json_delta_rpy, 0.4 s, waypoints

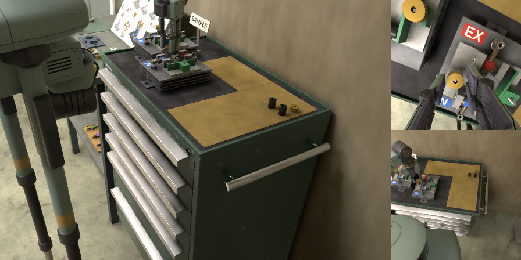R 604 74 101, 0 0 -100, 23 -97 0, 31. Base. Camera -111 -817 545, 57 60 -56, 74 -67 5

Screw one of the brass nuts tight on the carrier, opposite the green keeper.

{"arm": {"position": {"x": 0.6, "y": 0.5, "z": 0.1}, "rotation": {"roll": 0.1, "pitch": 0.1, "yaw": -20.1}, "grip": 0.13}, "base": {"forward": -0.4, "left": 0.2, "turn_left": 0.0}}
